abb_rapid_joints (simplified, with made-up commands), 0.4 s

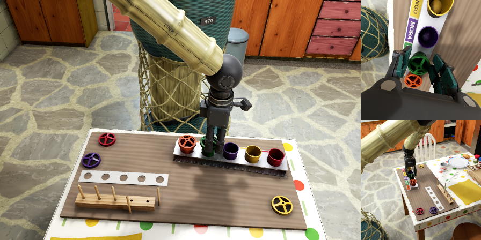R joints 128 32 36 124 -76 -48 10, 600 -145 793, 0 0 -100, 87 -50 0, 52. Torso joints 530. Camera 1096 -445 1401, -68 26 -68, 35 94 2
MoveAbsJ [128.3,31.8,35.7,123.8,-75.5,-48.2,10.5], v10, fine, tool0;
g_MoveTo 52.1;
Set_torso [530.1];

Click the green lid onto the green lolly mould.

MoveAbsJ [127.5,31.2,35.1,123.6,-76.6,-47.2,11.1], v40, fine, tool0;
g_MoveTo 42.8;
